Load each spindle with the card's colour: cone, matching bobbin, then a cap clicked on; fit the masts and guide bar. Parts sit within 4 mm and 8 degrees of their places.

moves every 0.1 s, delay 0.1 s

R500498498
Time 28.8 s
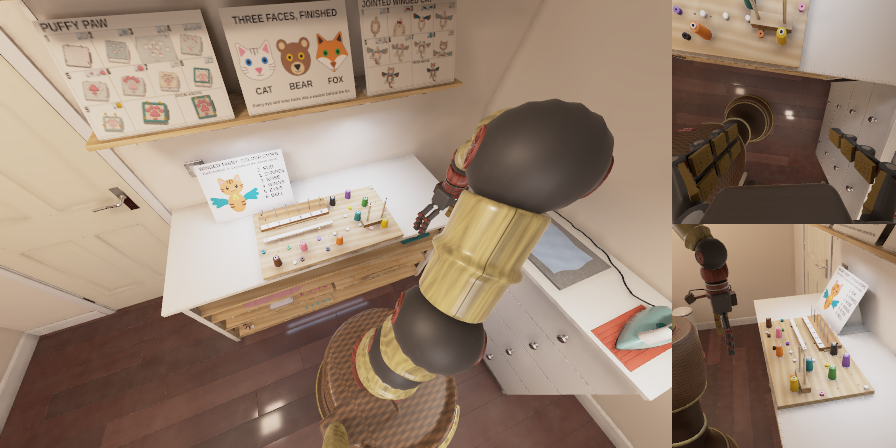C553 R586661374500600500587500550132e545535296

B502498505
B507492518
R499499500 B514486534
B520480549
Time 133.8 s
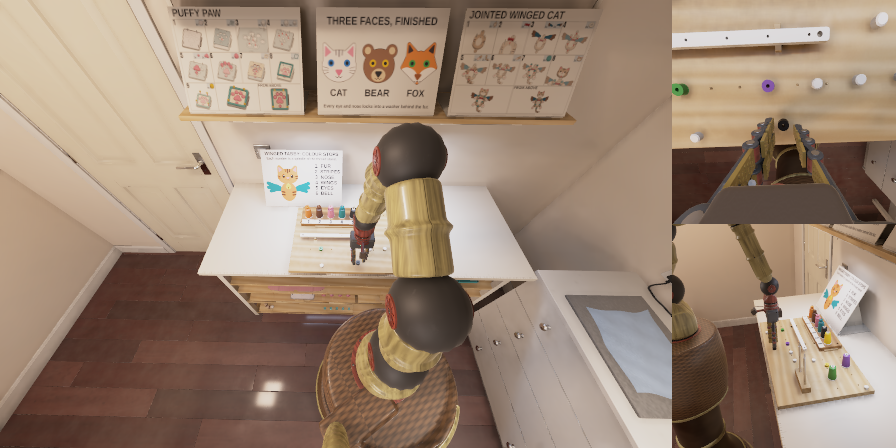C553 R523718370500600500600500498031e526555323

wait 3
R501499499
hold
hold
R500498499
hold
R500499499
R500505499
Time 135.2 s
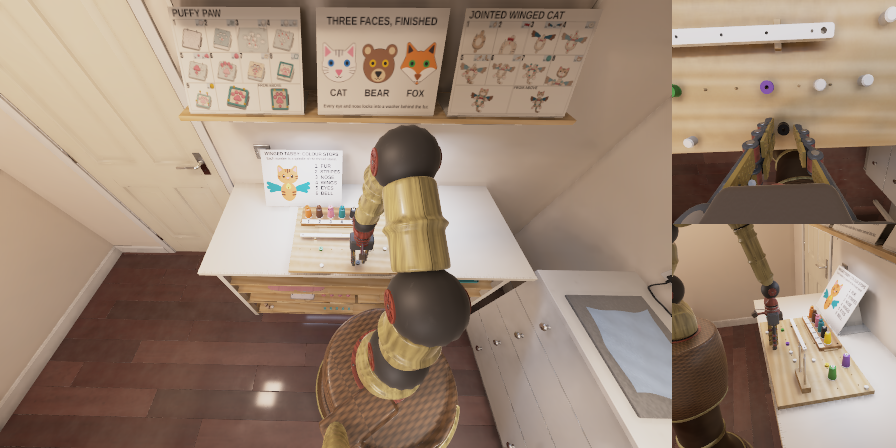C553 R523722370500600500600500498031e526558327

hold
hold
R500499499500500500469
hold
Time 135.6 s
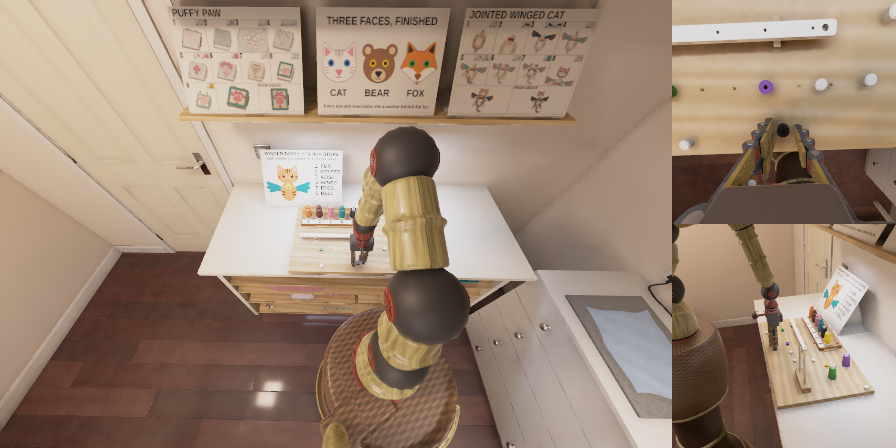C553 R523723370500600500600500498031e526558327

R500499499
hold
hold
hold
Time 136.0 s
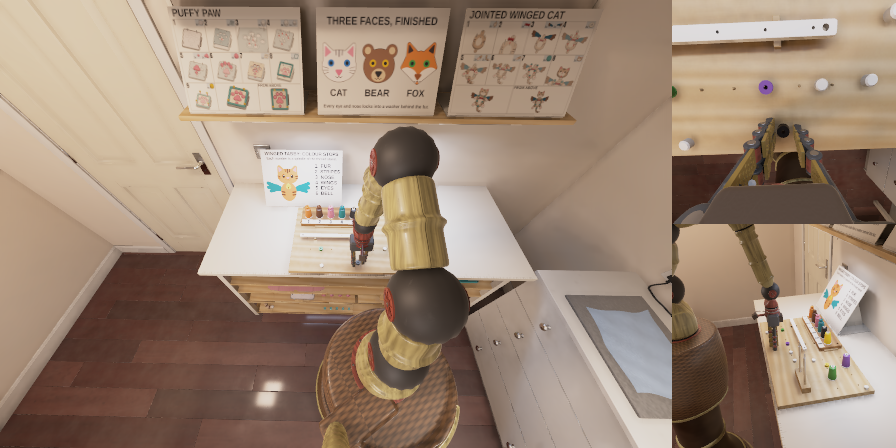C553 R523723370500600500600500498026e526559328

hold
hold
hold
hold
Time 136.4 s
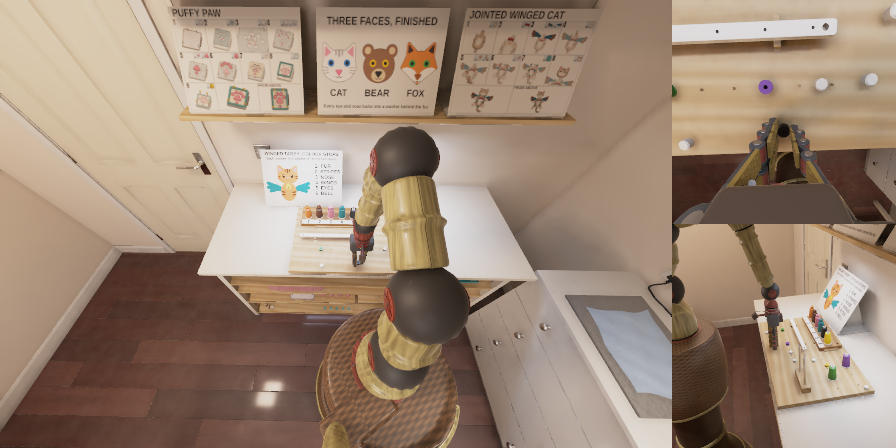C553 R523723370500600500600500498018e526559328

R500497500
R500492503
R500486509
R499481521
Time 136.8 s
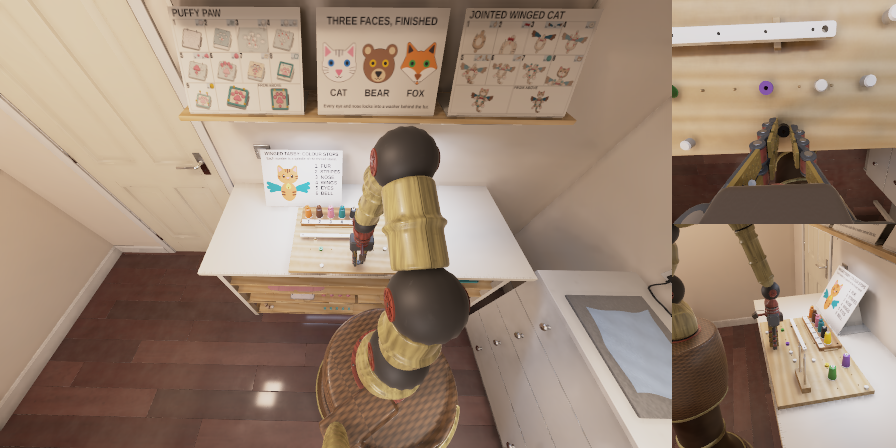C553 R523722371500600500600500498017e526558327

R498478532
R498476541
R498477544
R499477546
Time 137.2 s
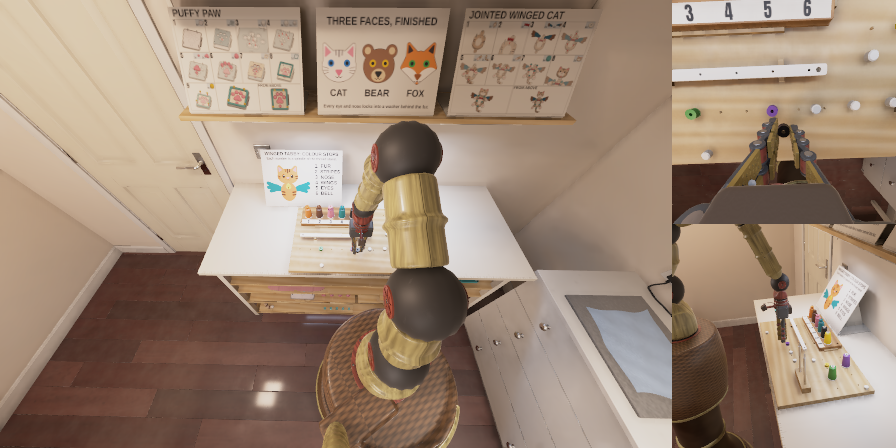C553 R522713384500600500600500498017e526556328

R499477546
R498477546
R498478545
R498478546
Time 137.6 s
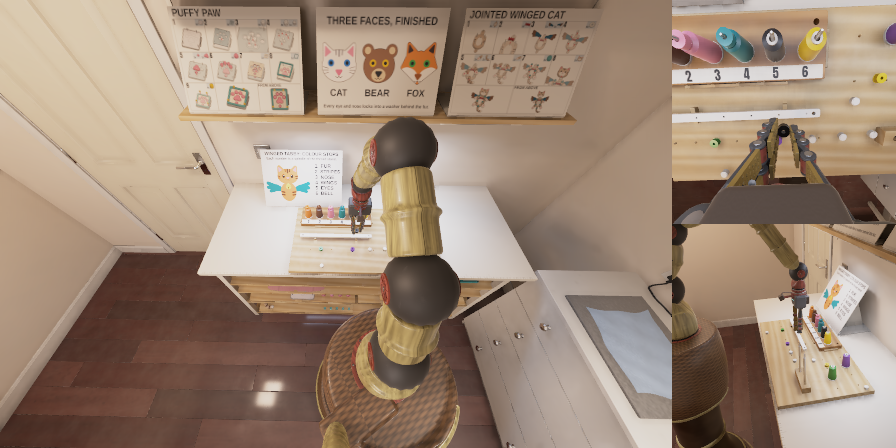C553 R522704404500600499600500498017e526558333

R498478545
R498481541
R498485536
R498490527
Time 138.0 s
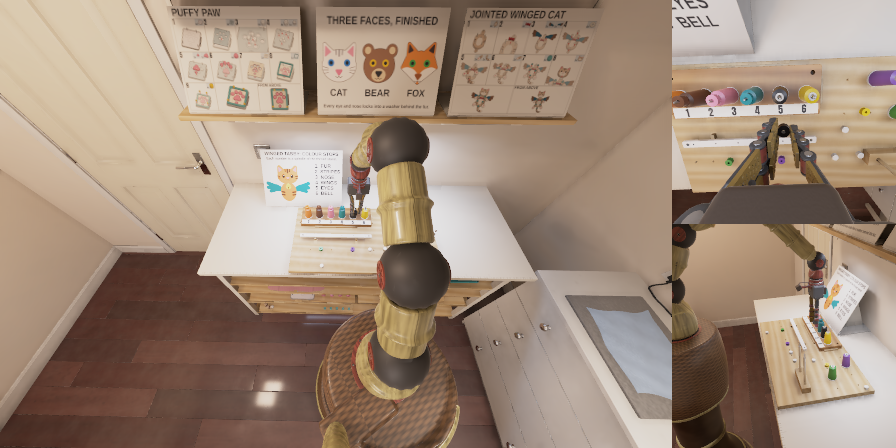C553 R521695423500600499600500498017e526562341

R499495519
R499499512
R499501506
R500502501
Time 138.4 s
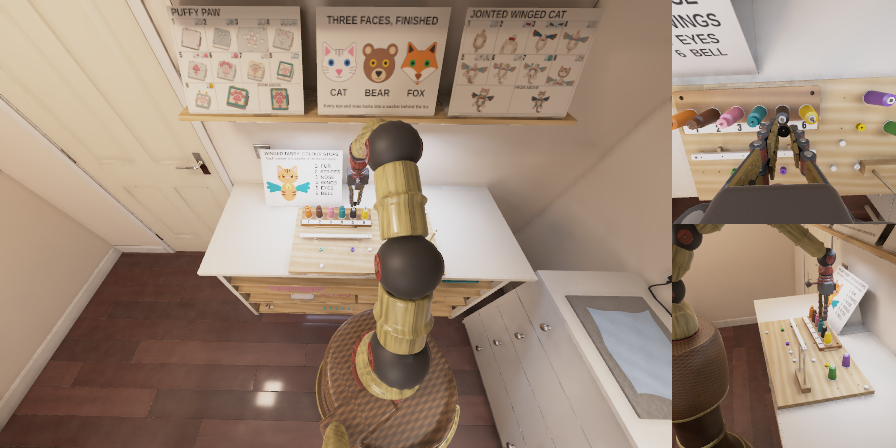C553 R521694433500600499600500498017e526566345

R500501499
hold
hold
hold
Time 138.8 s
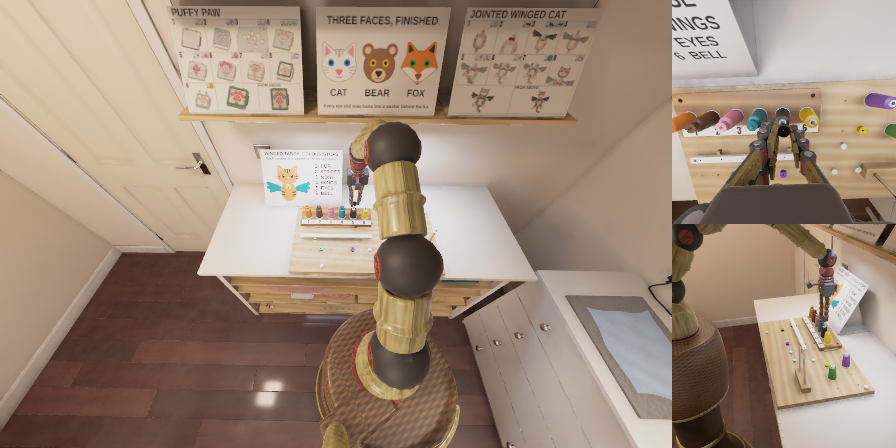C553 R521695434500600500600500498017e526567346

hold
R499503499
R499508499
R499511498
R500511498
R500511498
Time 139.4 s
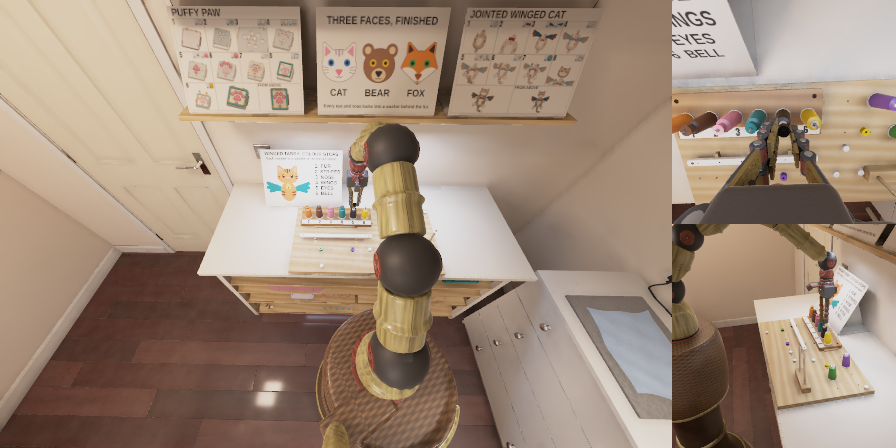C553 R521698434500600500600500498017e526569348

R500509499
R499504499
hold
hold
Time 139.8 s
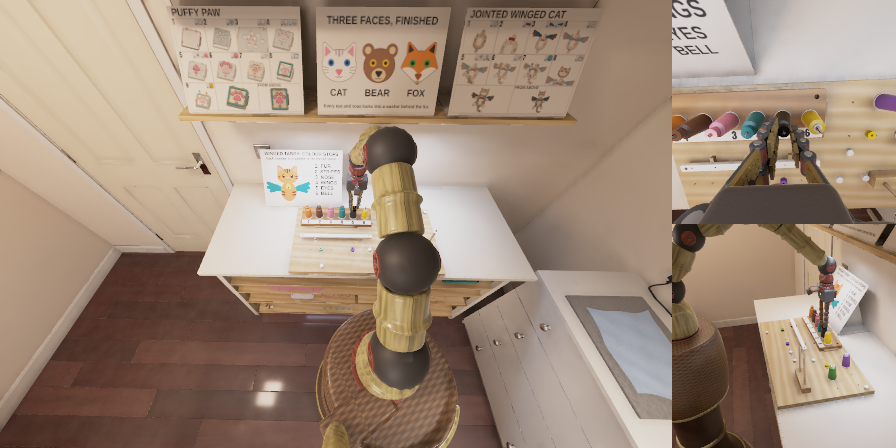C553 R521702434500600500600500498017e526571349

R500499498500500500513
hold
hold
hold
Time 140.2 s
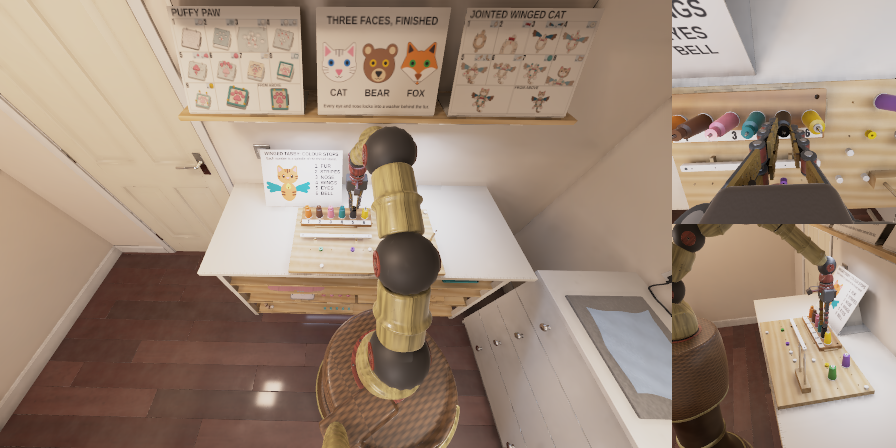C553 R521703434500600500600500498020e526571349

hold
hold
R500496499
R500489499
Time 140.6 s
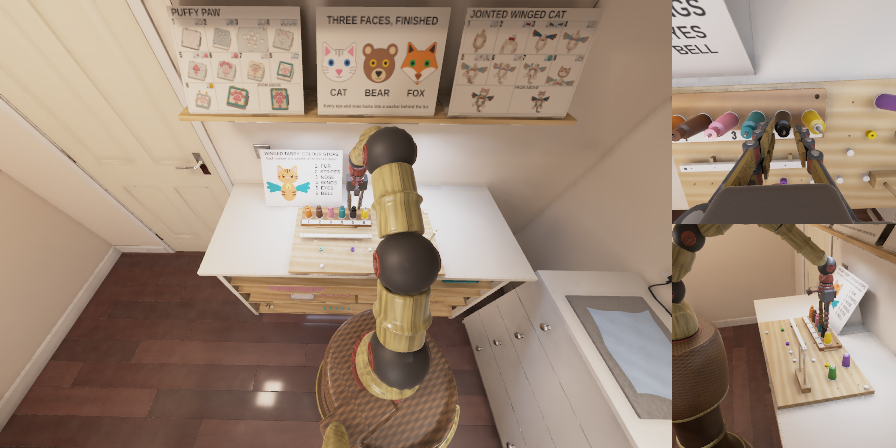C553 R521703434500600500600500498031e526571349

R502481498
R512475495500495500500
R525474491500490500500
R538485488500486501500
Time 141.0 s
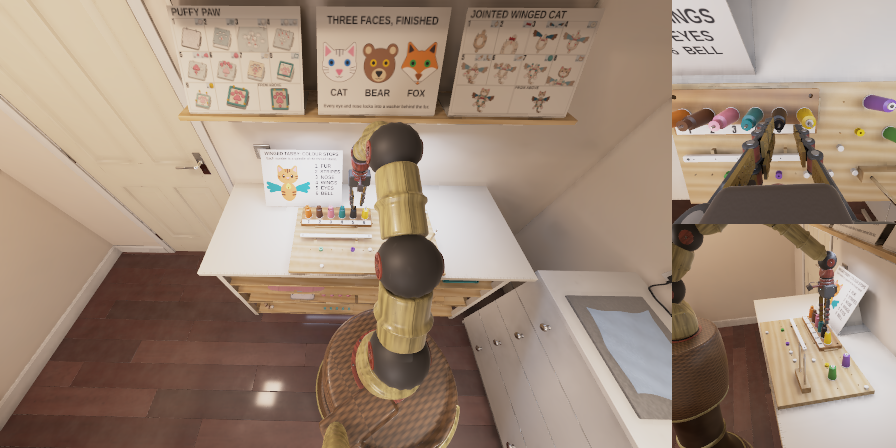C553 R526694432500600500600500505031e529565344

R546497487500483501500
R548505486500482500500
R548505486500481499500
R548504485500481499500
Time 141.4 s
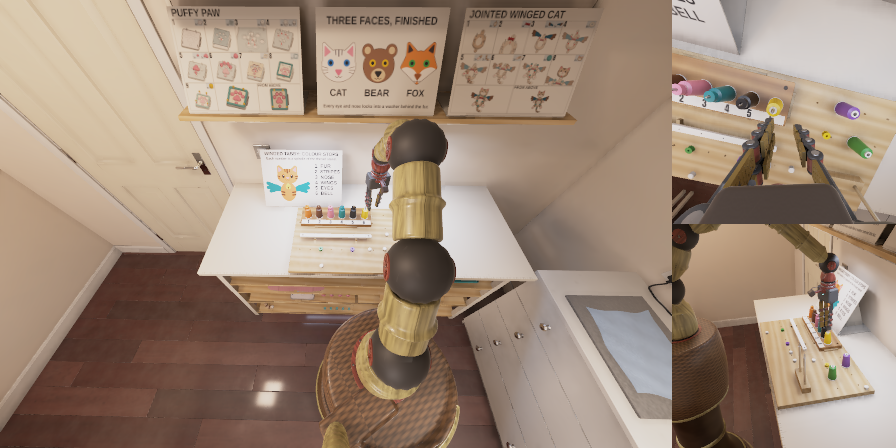C553 R546695427499600500595501532031e538564342

R547505485500482499500
R546512486500482499500
R543521487500483500500
R533530490500488500500
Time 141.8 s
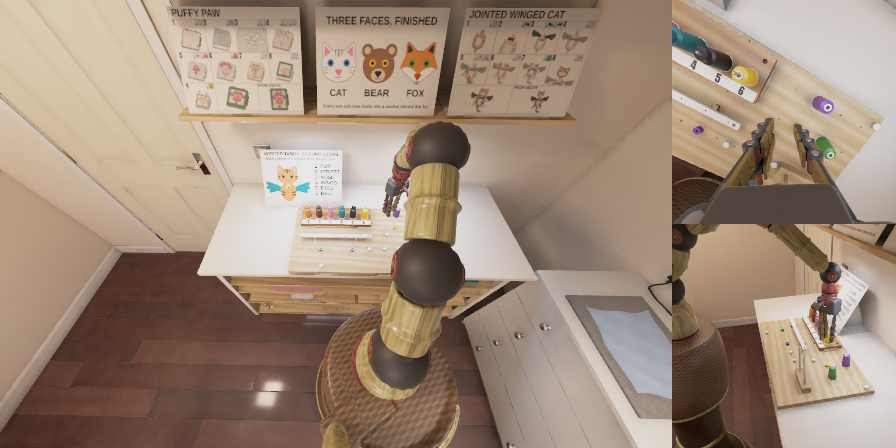C553 R566701422499600500583501556031e548566342

R522534493500492499500
R510531495500495499500
R503523497
R500514498
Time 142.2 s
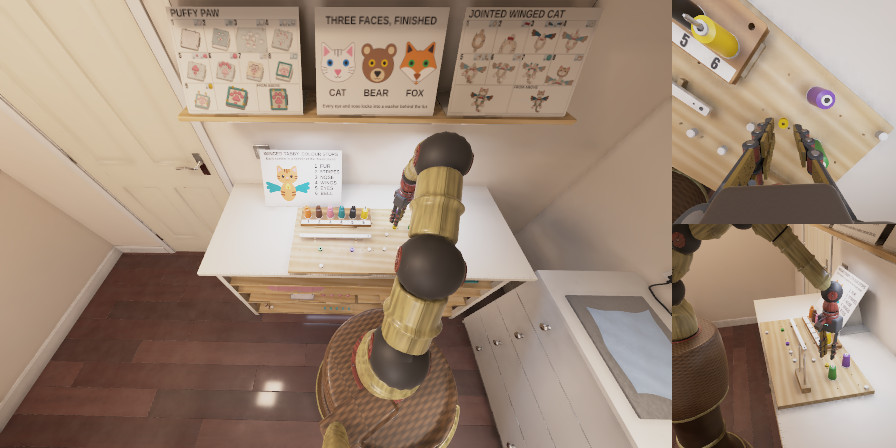C553 R572713420499600499578501563031e552572345

R500508497
R500504498
hold
R499500499
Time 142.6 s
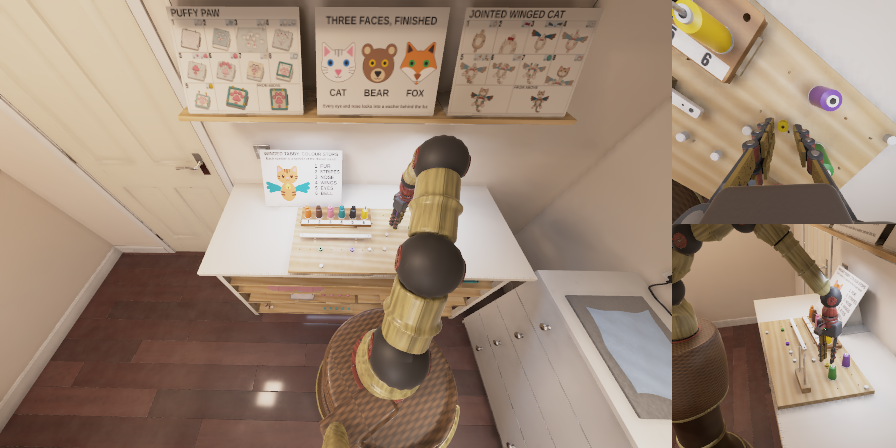C553 R573718420500600500578500563031e553575347

hold
hold
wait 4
R499497498
hold
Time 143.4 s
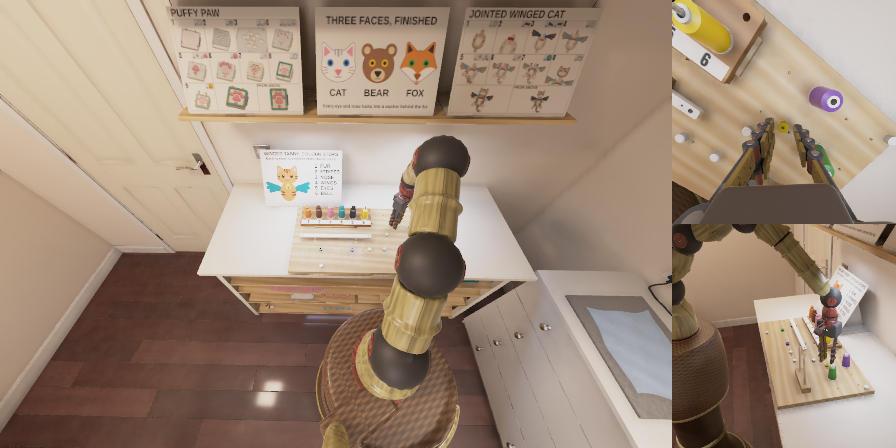C553 R573718420500600500578500563031e553575347

hold
hold
R499505498
R499510498
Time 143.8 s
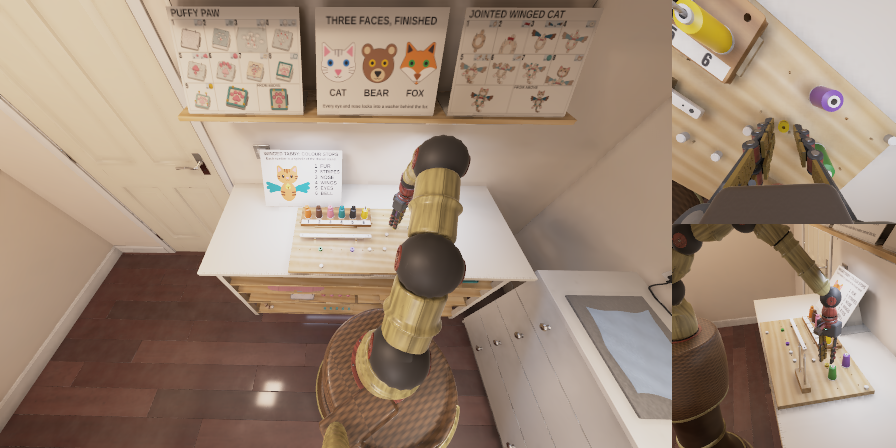C553 R572718420500600500578500563031e553575348

R499511498
R499508499
hold
R500499499
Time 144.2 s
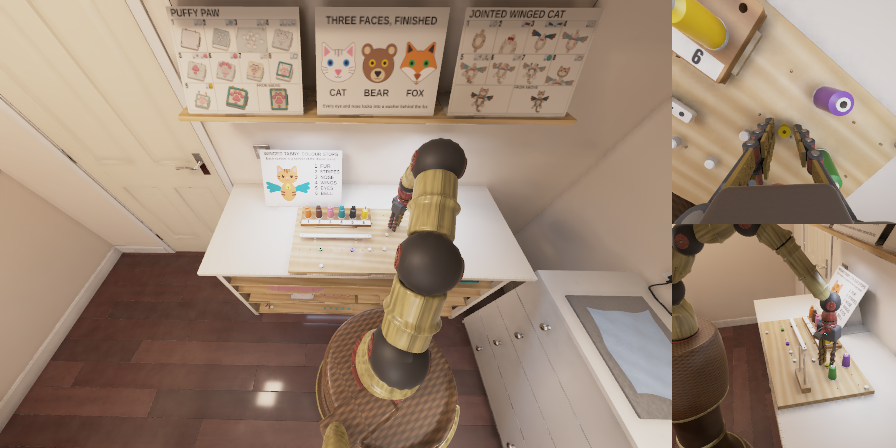C553 R572723419500600500578501563031e553578349

hold
R500498498500500500469
hold
hold
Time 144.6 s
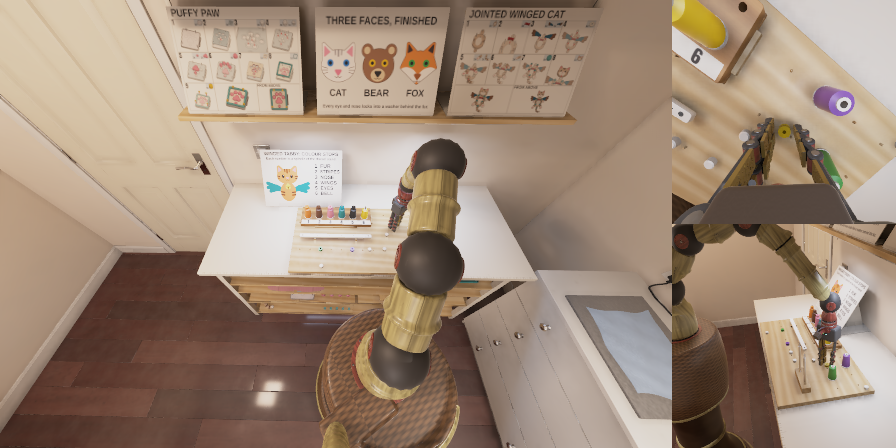C553 R572723419500600500578501563031e553578349

hold
hold
hold
hold
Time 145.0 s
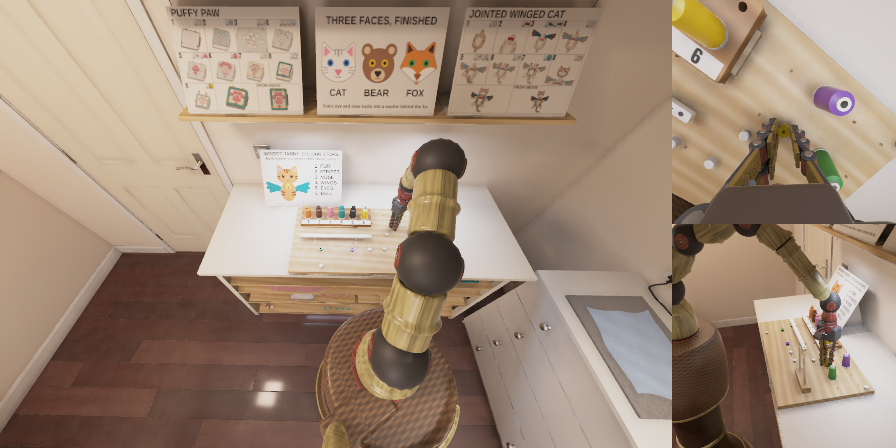C553 R572723419500600500578501563018e553578349

hold
R499497499
R499490499
R497481500501502499500
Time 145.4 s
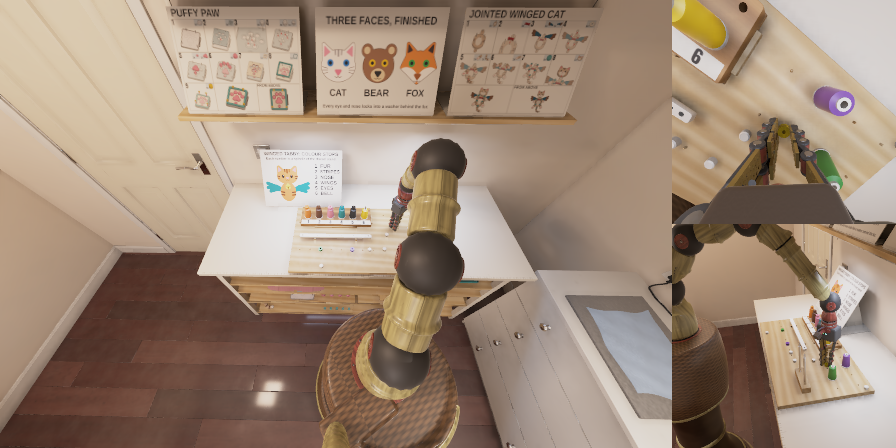C553 R572722419500600500578501563018e553578349

R489470503500506499500
R480464505500509500500
R473465509500514500500
R467470512499517500500
